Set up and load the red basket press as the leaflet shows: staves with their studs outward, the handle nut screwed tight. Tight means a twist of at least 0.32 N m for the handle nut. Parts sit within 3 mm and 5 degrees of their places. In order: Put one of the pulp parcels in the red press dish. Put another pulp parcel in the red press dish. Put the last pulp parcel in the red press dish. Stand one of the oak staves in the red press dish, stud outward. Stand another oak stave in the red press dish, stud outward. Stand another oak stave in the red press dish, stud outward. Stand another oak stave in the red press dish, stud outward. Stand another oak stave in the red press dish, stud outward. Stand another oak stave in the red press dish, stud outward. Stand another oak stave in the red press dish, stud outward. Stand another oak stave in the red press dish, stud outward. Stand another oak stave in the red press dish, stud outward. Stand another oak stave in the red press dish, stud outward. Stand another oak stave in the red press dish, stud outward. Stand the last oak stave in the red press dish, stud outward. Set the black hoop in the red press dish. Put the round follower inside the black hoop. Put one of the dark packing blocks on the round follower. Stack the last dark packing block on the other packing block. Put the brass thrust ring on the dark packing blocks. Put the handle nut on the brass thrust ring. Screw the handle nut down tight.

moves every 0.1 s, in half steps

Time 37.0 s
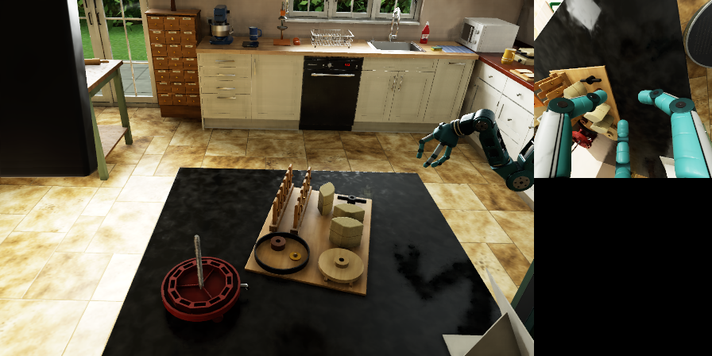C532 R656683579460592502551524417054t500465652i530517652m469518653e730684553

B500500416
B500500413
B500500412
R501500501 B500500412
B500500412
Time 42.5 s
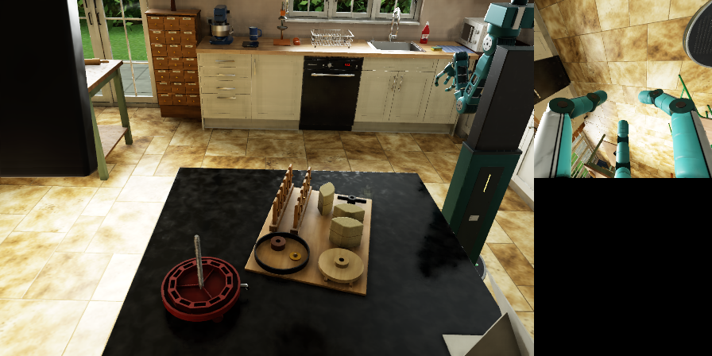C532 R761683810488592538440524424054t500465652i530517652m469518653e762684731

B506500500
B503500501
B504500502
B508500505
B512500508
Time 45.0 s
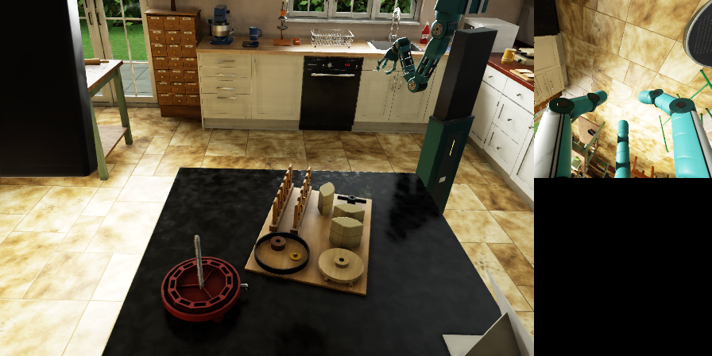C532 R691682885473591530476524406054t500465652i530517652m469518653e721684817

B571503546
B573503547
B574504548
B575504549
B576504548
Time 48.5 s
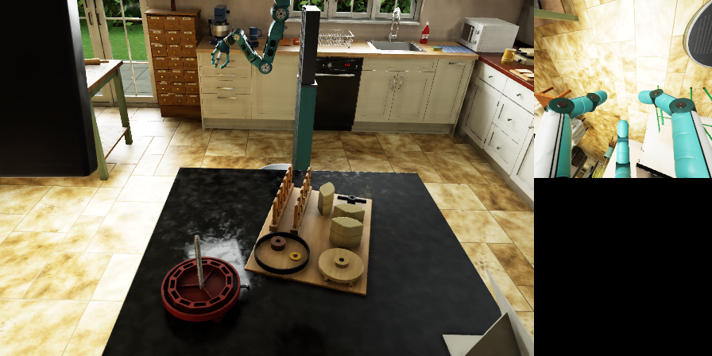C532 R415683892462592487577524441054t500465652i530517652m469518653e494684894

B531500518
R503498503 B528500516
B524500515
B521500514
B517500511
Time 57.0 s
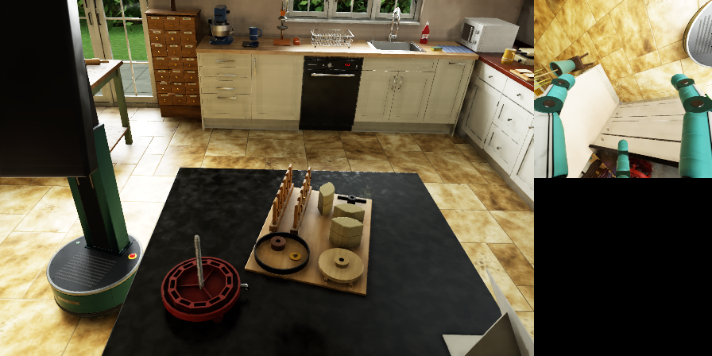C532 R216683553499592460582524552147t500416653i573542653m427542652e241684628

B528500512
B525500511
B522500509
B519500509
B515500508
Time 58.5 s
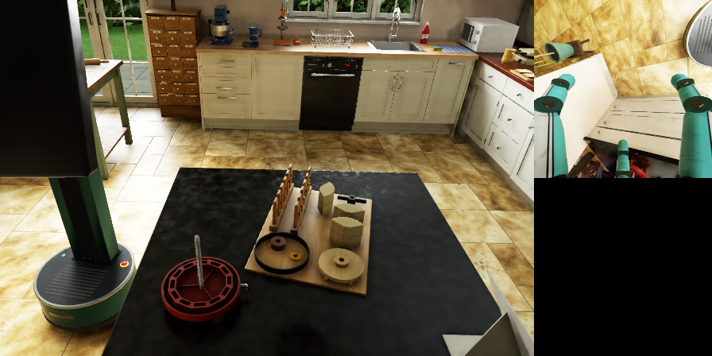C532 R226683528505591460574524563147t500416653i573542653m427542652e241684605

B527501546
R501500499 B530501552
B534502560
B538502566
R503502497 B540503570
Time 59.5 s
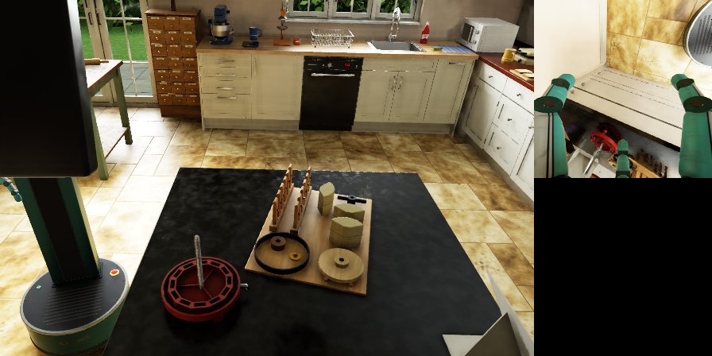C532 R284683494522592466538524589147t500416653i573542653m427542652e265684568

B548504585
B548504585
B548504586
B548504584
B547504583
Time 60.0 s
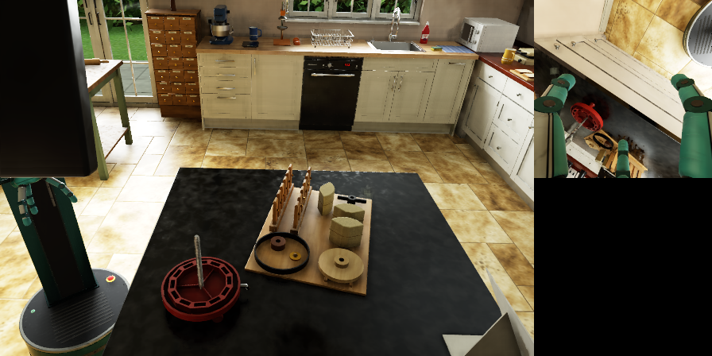C532 R330683487531592475509524597147t500416653i573542653m427542652e289684552

B545504580
B543504576
B541504571
B539503567
B536503561
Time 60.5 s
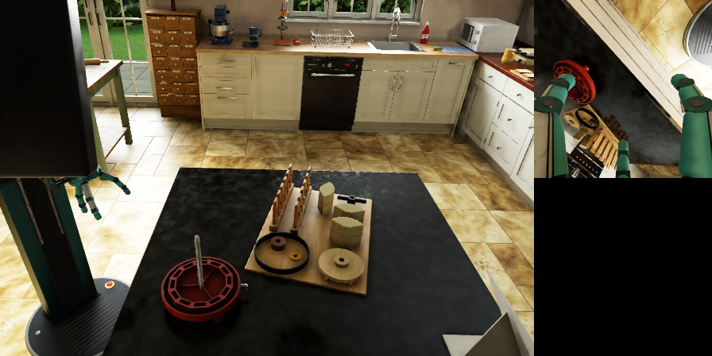C532 R375683496537592486478524595147t500416653i573542653m427542652e313684545

B533503557
B529502551
R497498500 B526502543
B522502536
B518502529
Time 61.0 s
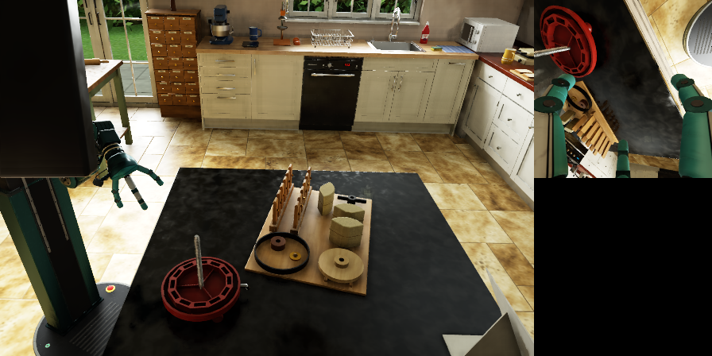C532 R398683507539592492462524589147t500416653i573542653m427542652e330684543

B513501522
B509501515
R496498499 B505501509
hold
R497500500
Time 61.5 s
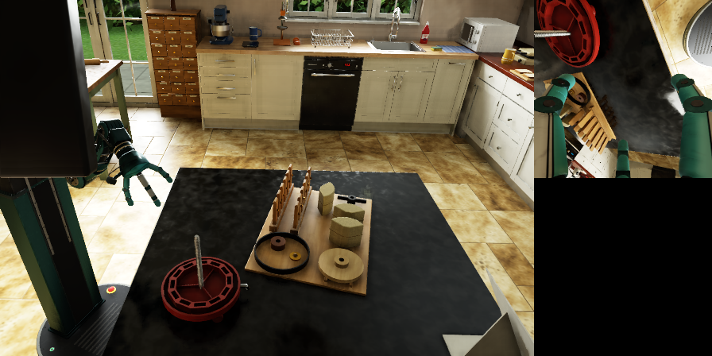C532 R406683510540592495457524587147t500416653i573542653m427542652e335684543

hold
hold
hold
hold
hold
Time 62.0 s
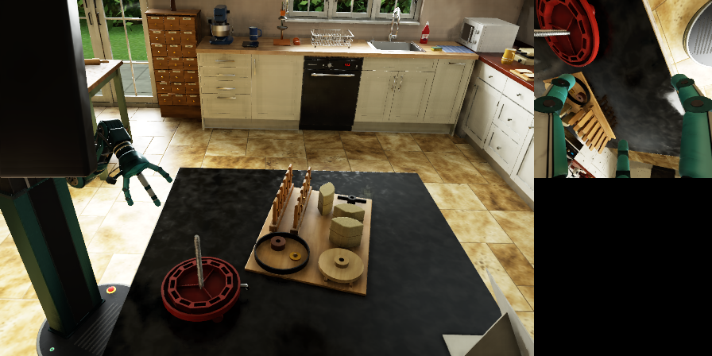C532 R406683511540592495457524587147t500416653i573542653m427542652e334684544

hold
B500500500
hold
hold
B504500503
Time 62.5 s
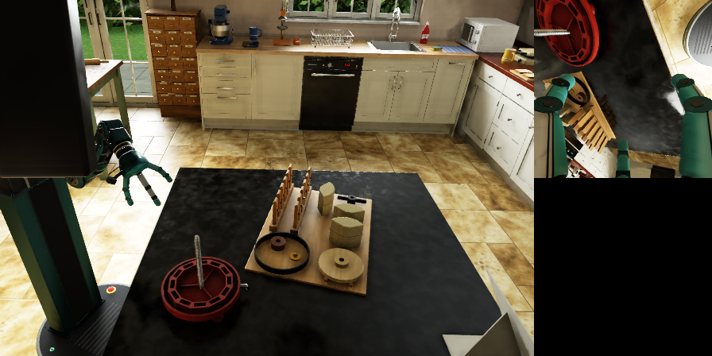C532 R406683511540592495456524587147t500416653i573542653m427542652e334684544

B516500514
B532501526
R510504499 B545501532
B549501534
B545500532
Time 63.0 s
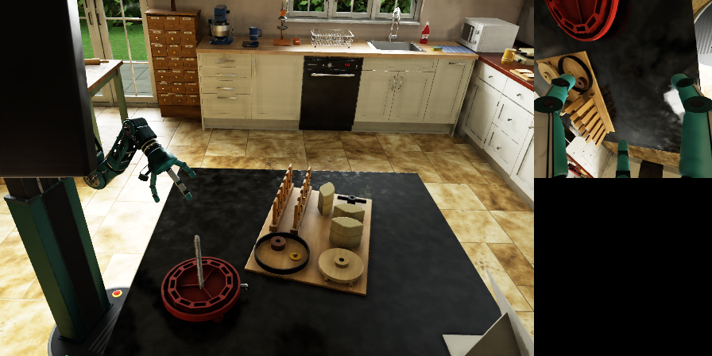C532 R430683519540592500446524581147t500416653i573542653m427542652e352684543

B532500523
B515499510
hold
hold
hold
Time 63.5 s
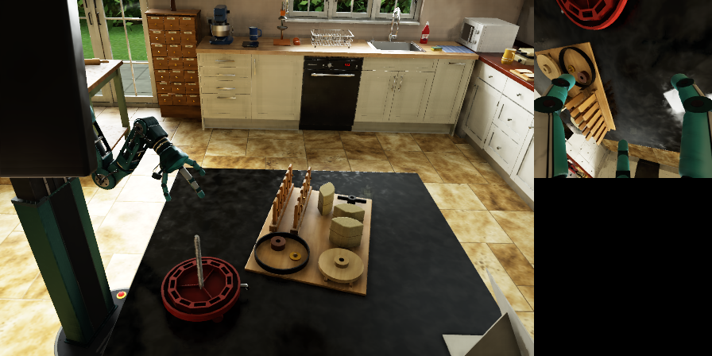C532 R435682521540591501444524579147t500416653i573542653m427542652e360684542

hold
hold
hold
hold
hold
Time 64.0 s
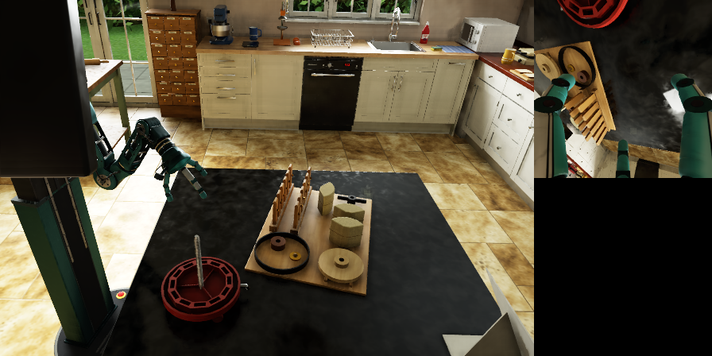C532 R437683521540592501443524579147t500416653i573542653m427542652e360684542

hold
hold
R549514516492488500500t500505500i496498500m504497500 B500500500
R593526536482476498500t500511500i491495500m509495500
R614532549477472497500t500511500i490494500m510494500
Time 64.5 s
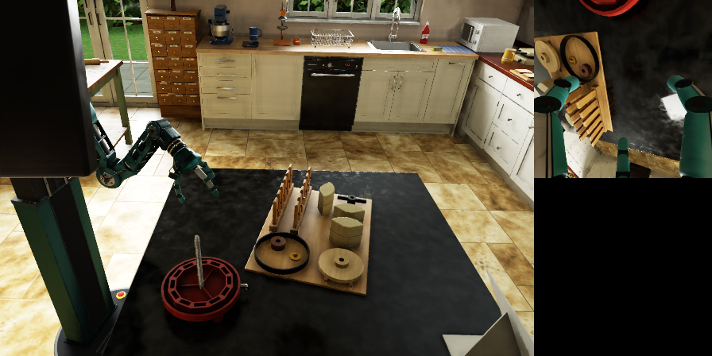C532 R448686526541591498435530570136t500424653i566538653m434538653e363683543

R616532552476470495500t500509500i490495500m510494500
R618530550476468495500t500506500i490495500m510494500
R619530549476468495500t500505500i490494500m510494500
R621532547477468494500t500505500i490494500m510494500
R621532547477468494500t500506500i490494500m510494500
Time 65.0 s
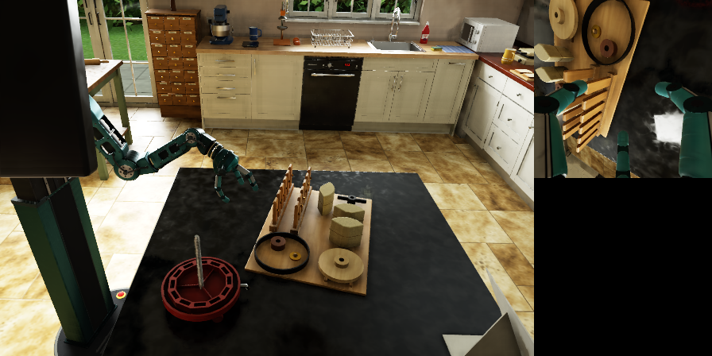C532 R480695538544589491420544542106t500434653i552530653m449529653e377677548

R621532550476468495500t500508500i490494500m510494500
R618530550476470495500t500508500i490494500m510494500
R608528546480472494500t500509499i490494497m510494496
R598526539480474494500t500509499i490494492m510494491
R576520530485478495500t500509500i490494488m510494487
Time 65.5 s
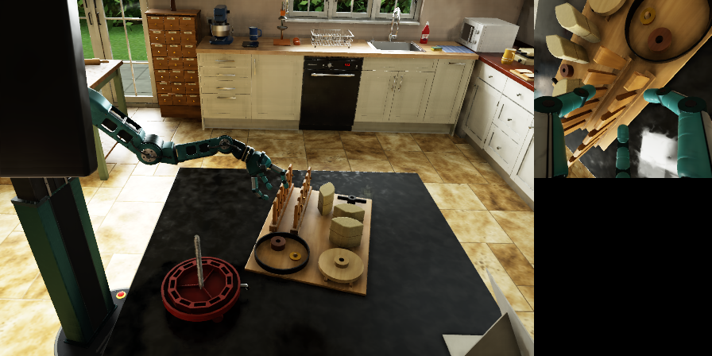C532 R508702550549586485415551511071t500448652i535520648m466520647e397663552

R538508516t500510499i489494487m510494488
Rt500512493i496498493m504498493
Rt500512489i497498495m503498496
R499500499t500512486i498499498
Rt500509494i497498497m503498498
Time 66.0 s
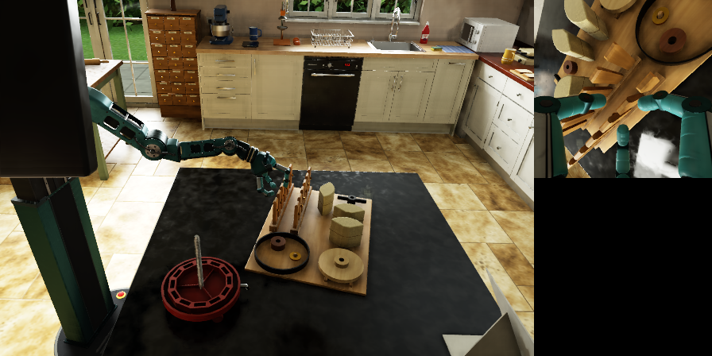C532 R510703551551585486415552508047t500467639i527515636m473515636e401659553

Rt500507501i489494495m511494495
Rt500497503i500500501m500500501
Rt500500497i502501502
Rt500499496
Rt500502496
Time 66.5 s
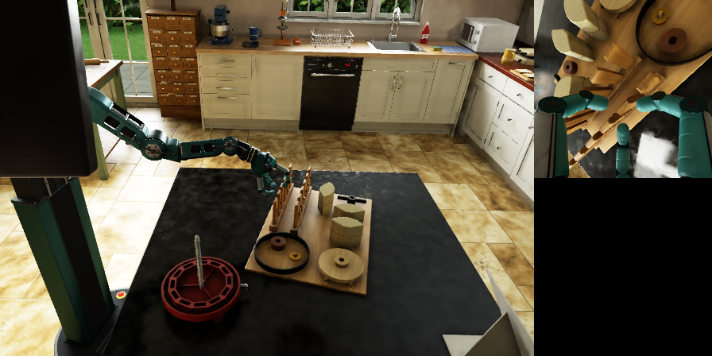C532 R511703551551585486415552508043t500469638i525515637m474515637e401659553

hold
hold
hold
R500510500
R500518500
R500518500
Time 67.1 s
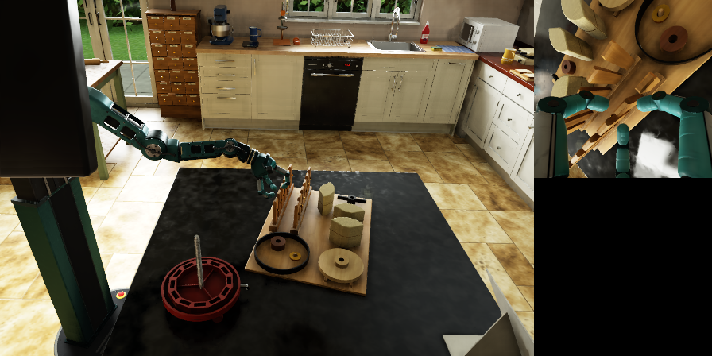C532 R511705551551585486415552508043t500470637i526515637m474515637e401659553

R500512500
R500506500
hold
hold
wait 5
R501514499
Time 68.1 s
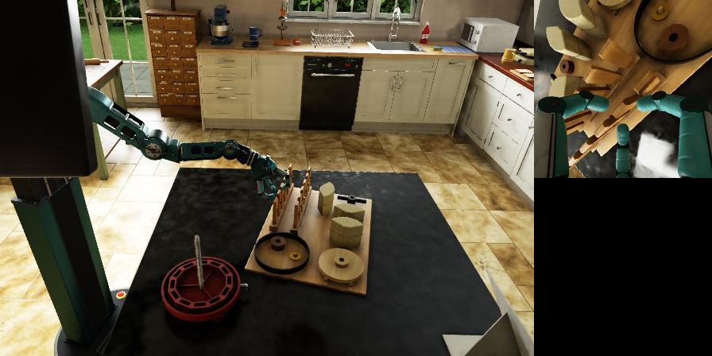C532 R511707551551585486415552508043t500470637i526515637m474515637e401659553

R503528497
R503536497
R503534500
R501528501
R499518501
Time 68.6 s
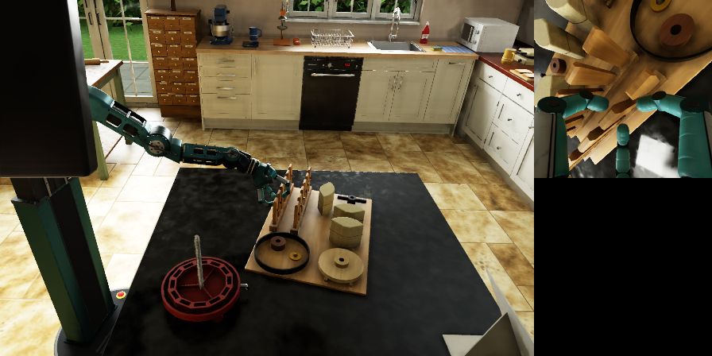C532 R511715551551585486415552508043t500470637i526515637m474515637e404656553

R496508501
R491502503
R482500504
R472500508
R470502507
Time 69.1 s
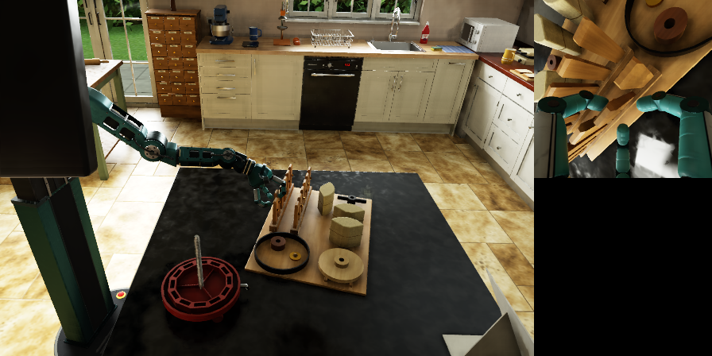C532 R507716552551585486415552508044t500468637i526515637m474515637e400661554

R477498505
R484500504
Rt500506497
Rt500508496
Rt500509495
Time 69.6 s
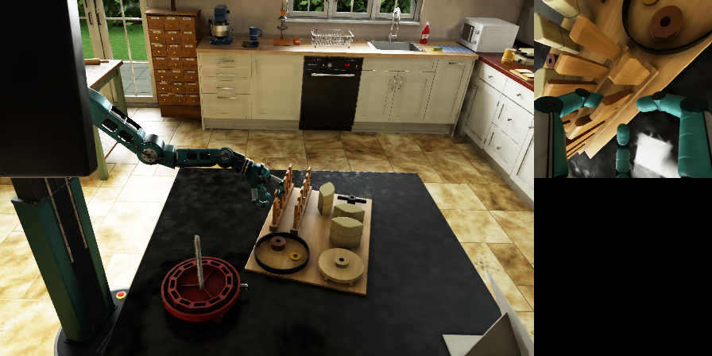C532 R506716552551585486415552508047t500464640i526515637m474515637e396664554

R490500504t500510494
R481500507t500511493
R467500509t500512493
R446500516t500514492
R426500521t500518490
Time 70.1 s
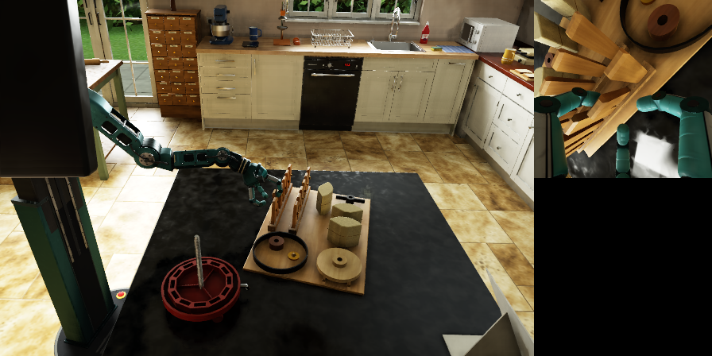C532 R501716553550585486415552508050t500460641i526515637m474515637e392667554

R413500525t500520489
R412500527t500521488
R416500525t500521488
R420500524t500520488
R422502523t500519489
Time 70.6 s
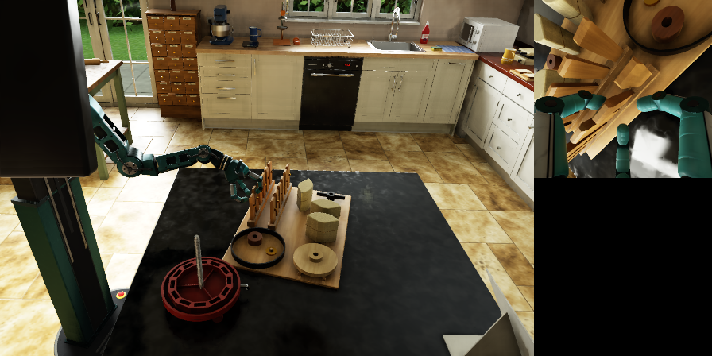C532 R484715558550585486415552508044t500468638i526515637m474515637e376677554

R419502523
R416502523
R415502524
R418502524
R418502524
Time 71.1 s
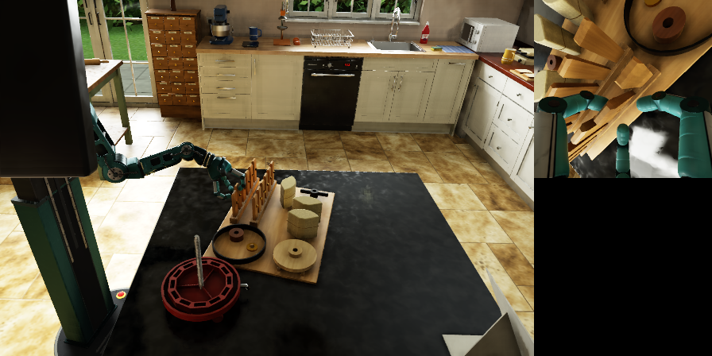C532 R467715563551585486415552508043t500470637i526515637m474515637e361683553

R419502523
R419502523
R419502523
R416502523
R416502523
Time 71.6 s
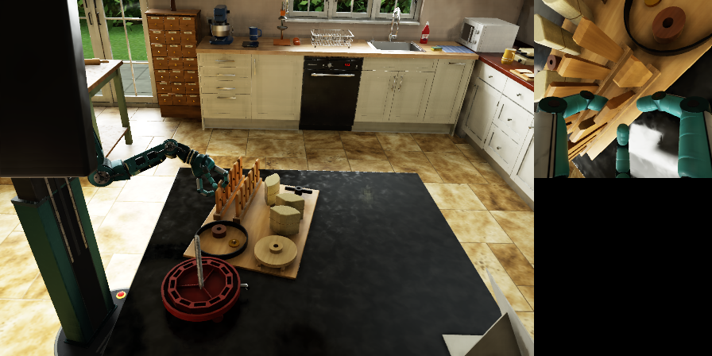C532 R451715568551585486415552508043t500470637i526515637m474515637e348686550

R419502523t500515491
R419502523t500514491
R419502523
R419502523
R419502523
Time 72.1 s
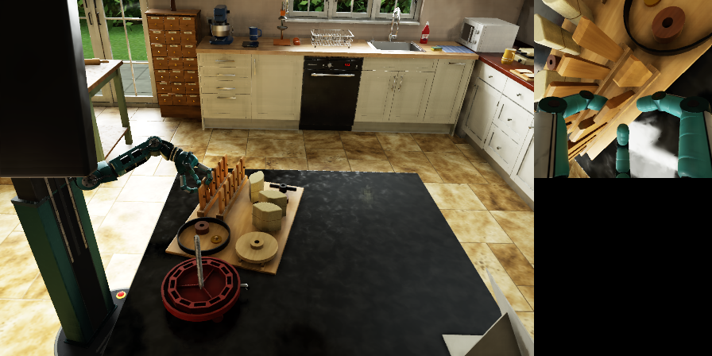C532 R434715573550585486415552508043t500470638i526515637m474515637e337686545

R419502523
R419502523
R419502523
R423502521
R436502517
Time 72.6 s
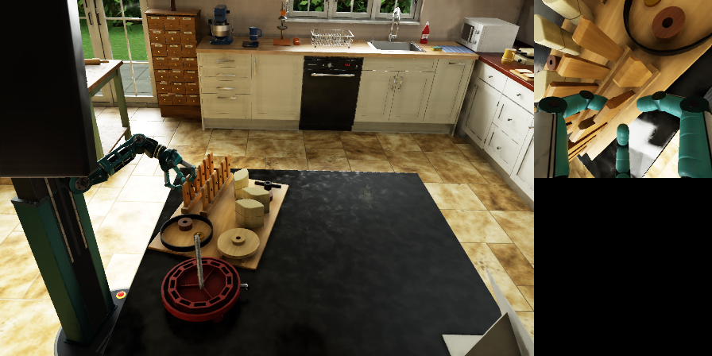C532 R418715577550585486415552508043t500470637i526515637m474515637e331686538

R456502512499498499500t500514491
R487502504
R511500497
R514496497
R507490499t500508495
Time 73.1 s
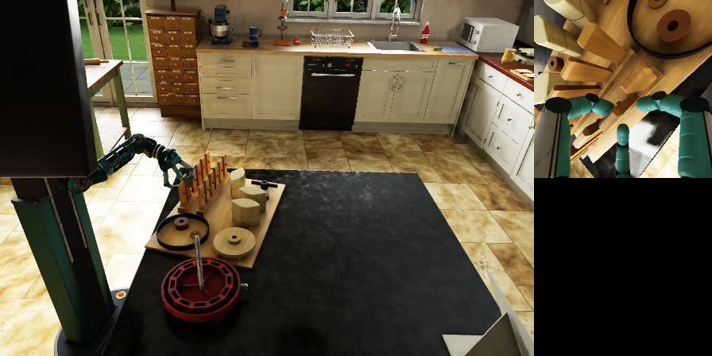C532 R418715577550585486415552507037t500478633i526515637m474515637e331686538

R500478500t500504497
R500466500t500502499
R499462501t500499500
R499466501t500497501
R499478501t500493504
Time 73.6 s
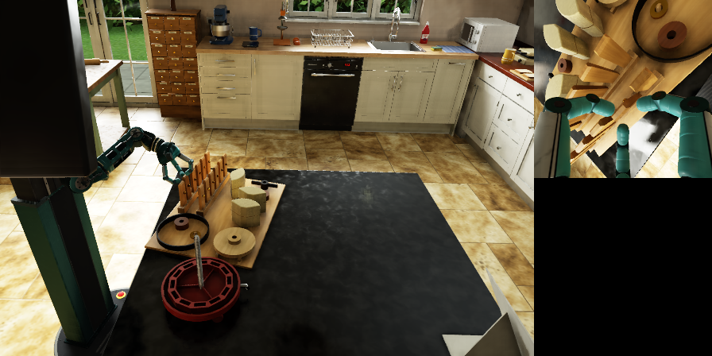C532 R418707577551585486415552507038t500477633i526515637m474515637e332686539

R501490501t500492504
R503496500
Rt500496501
hold
hold
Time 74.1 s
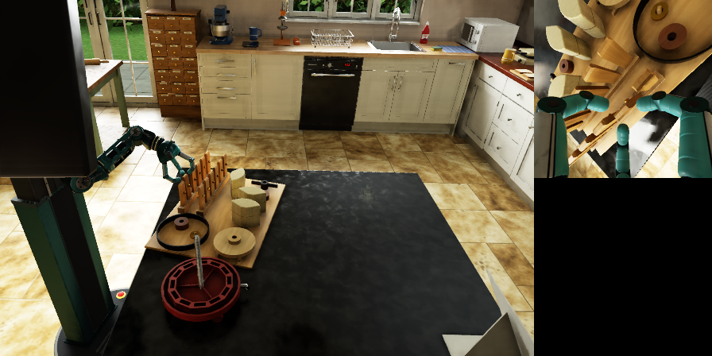C532 R419706577551585486415552507043t500470636i526515637m474515637e333686539

hold
R478500491
R459500484
R466500485
R487500493
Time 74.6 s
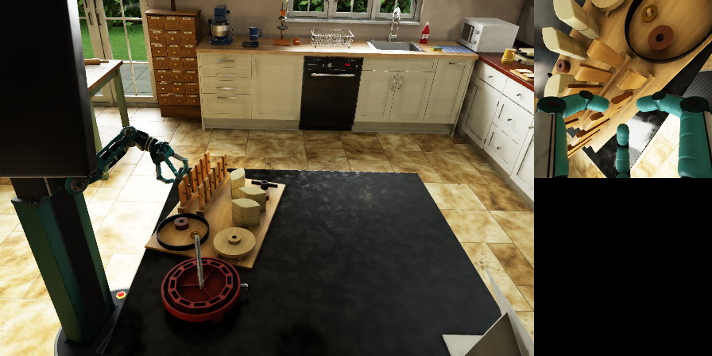C532 R413706575551585486415553507043t500470636i526515637m474515637e330685534

hold
hold
hold
hold
Rt500498503i502501502m498501502
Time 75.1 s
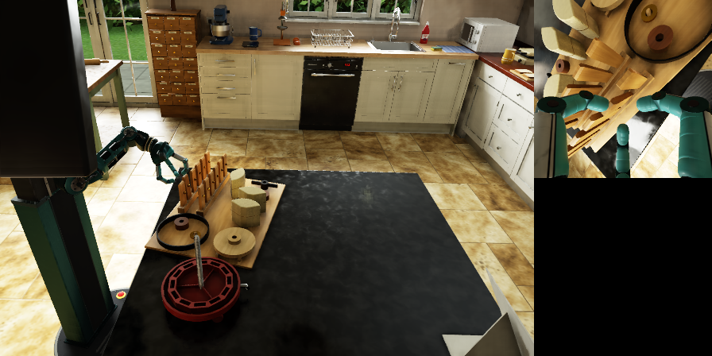C532 R413707575551585486415552507043t500469636i526515637m474515637e329685534

Rt500487510i512507510m488507510
Rt500468517i529517517m472516517
Rt500455513i538522513m462522513
Rt500466506i534520505m467519505
Rt500477499i521512499m479512499
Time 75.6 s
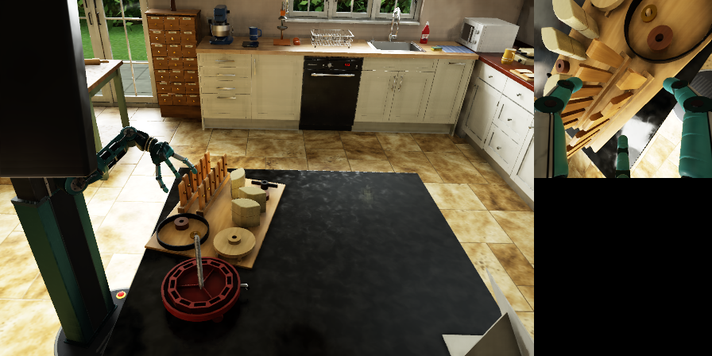C532 R413707575551585486415552507138t500423654i567539654m433539654e329685534

hold
hold
hold
R513458496507514510500t500511500i495497500m505497500
R533418496514526520500t500514500i490494500m510494500
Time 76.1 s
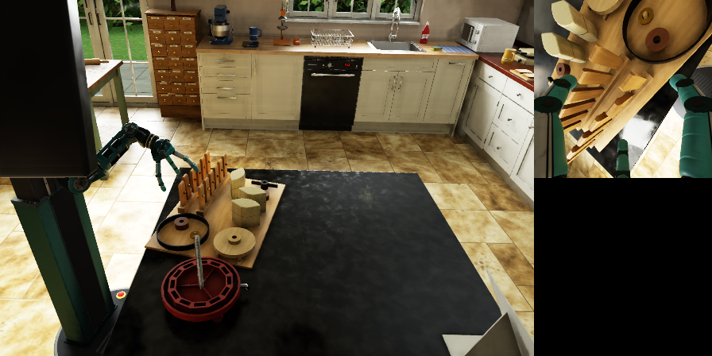C532 R414701574546587486414548515142t500422653i570540653m430540653e331686537

R564412508518528527500i490494500m510494500
R592430520518526530500t500506499i490495499m509495499
R616456525514518526500t500504500i490494500m509495500
R625480523511510520500t500504500i490494500m510494500
R623506523508504517500t500506500i489494500m510494500
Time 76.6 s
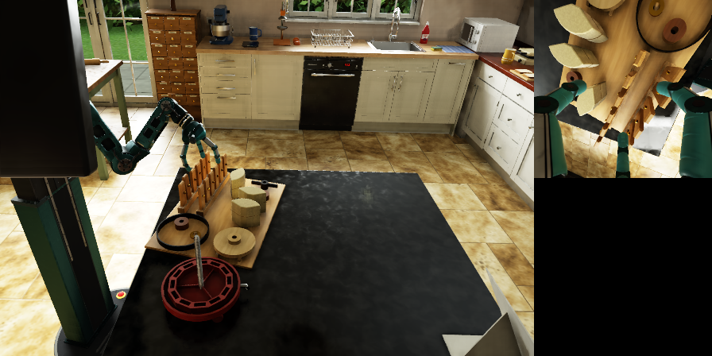C532 R440689579523597492409524534110t500433653i553531653m446531653e365681563

R617522529505498517500t500507500i496498500m510494500
R608538543504490518500t500508500i496498500m504498500
R598550555505486520500t500508500i497498500m503498500
R580562559508484520500t500501500i499499500
R558562555508484517500t500504500i488493499m513493499
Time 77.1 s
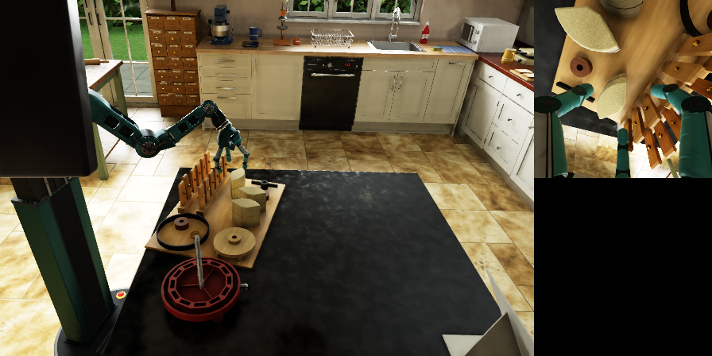C532 R465701591504600497403504526094t500442653i548527652m453527653e388666570

R532546539505488511500t500499500i498499500m501499500
R511528520504494504500t500504500
R500514508t500503500
hold
hold
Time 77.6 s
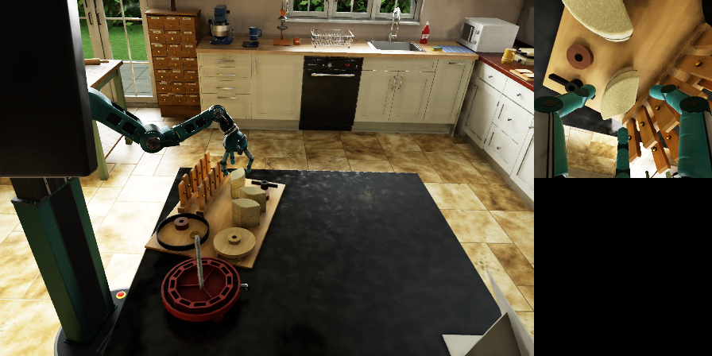C532 R468705595500600500402500522089t500446653i545526652m454526653e393662572

hold
hold
hold
hold
R500516503500494500500t500503500i498499500m502499500
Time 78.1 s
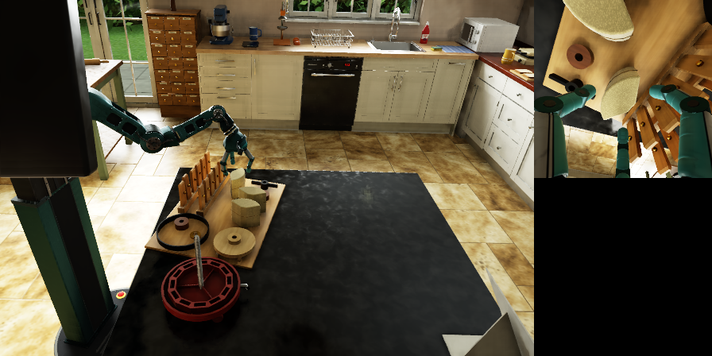C532 R468706596500600500402500521089t500447653i545526652m454526653e392662572

R503532506501492501500t500505500i496497500m504498500
R501536504501494501500t500505500
R501528501t500505500i496497500m504498500
R500520500t500505500i496498500m504497500
R499512499t500505500i496498500m504497500
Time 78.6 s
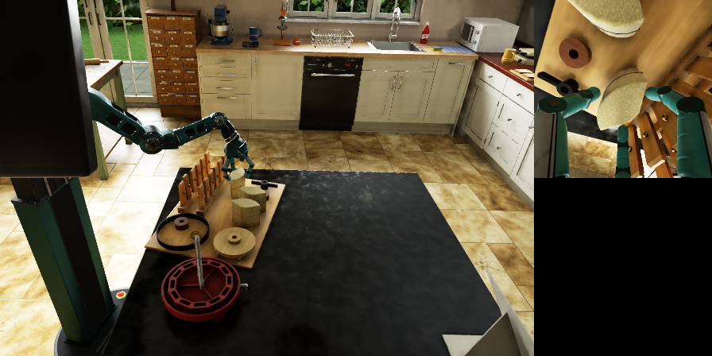C532 R468713596500600500402500518075t500454653i540523652m460523653e392663571

Rt500505500i496498500m504497500
Rt500505500i496498500m504497500
Rt500505500i496497500m505497500
Rt500505500i496497500m505497500
Rt500500499i500500499m505497500
Rt500505499i494497499m505497499
Rt500513496i484491495m515492495
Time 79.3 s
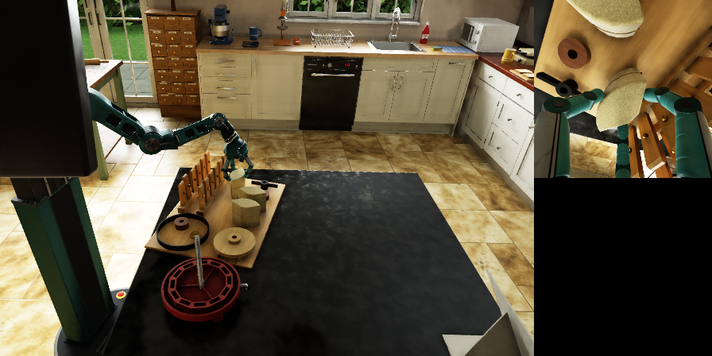C532 R468714596500600500402500518065t500459653i537521652m465520653e392663571

Rt500521494i475486492m523487491
Rt500522493i474485490m525486490
Ri476486491
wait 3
R503498500
hold
hold
R500498500
hold
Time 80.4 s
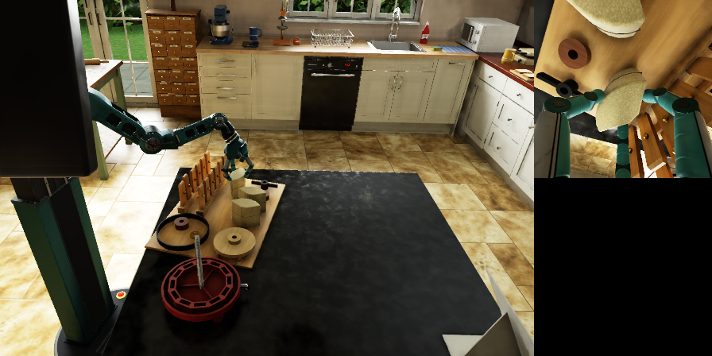C532 R468714596500600500402500518061t500461652i534520652m467519652e392663571

R500476500i477485491m523486491
R500438497i477485491m523486491
R500406477500508506500i477485491m523485490
R494398442500520517500i477485491m523485490
R496406409502528523500i477485491m523485490
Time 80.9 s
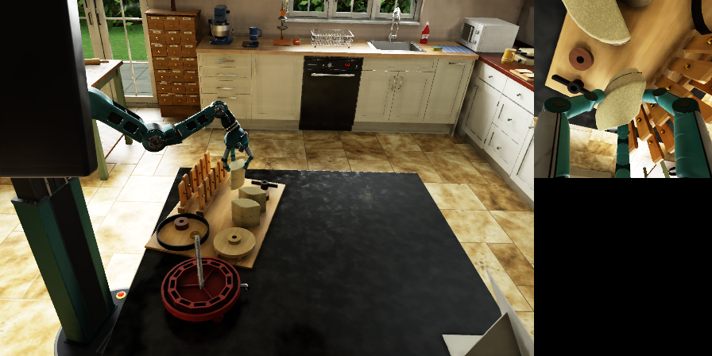C532 R468698591495600500403495524061t500461652i534520652m467519652e396660570

R503416391502532520500i477485491m523485491
R515428383501532513500i477485491m522485491
R525432382503532506500i478485491m522485491
R532436383501530499500i478484491m522485491
R536438385500530492500i478484491m522485491
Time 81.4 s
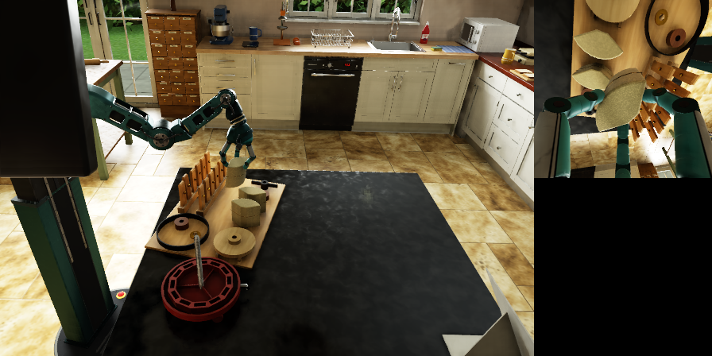C532 R472679562487599506414485550061t500461652i534520652m467519652e407651557

R535440383499528487500i478484491m522485491
R533442382497528486500i478484491m522485491
R530446382497528486500i478484491m522485491
R526446380496528484500i478484491m522484491
R521450377493526484500i478484491m522484491
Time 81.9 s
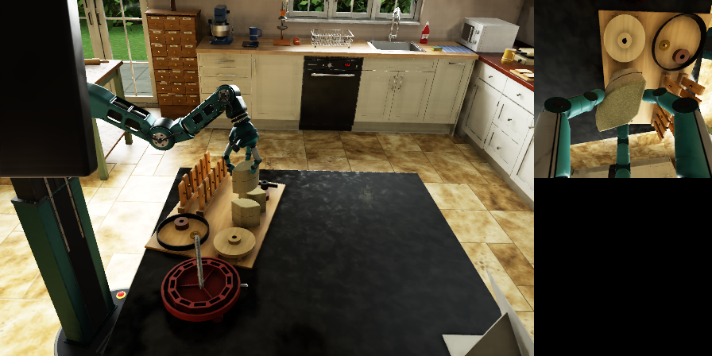C532 R481665531501600507429496570061t500461652i534520652m467519652e413643542

R515452377493526484500i478484491m522484491
R508456376495528486500i478484491m522484491
R501460374495528486500i478483491m522484491
R492464371493530487500i478483491m522484491
R484470371495530489500i478483491m522484491
